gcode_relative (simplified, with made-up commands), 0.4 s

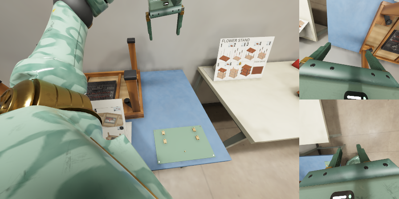R 551 -392 356, 20 -4 -98, -49 -87 -6, 45. L 553 384 399, 21 5 -98, -79 59 -14, 108. Base. Head 48 50. Camera 172 57 547, 43 48 -77, 74 -67 0

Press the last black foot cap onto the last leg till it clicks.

M2
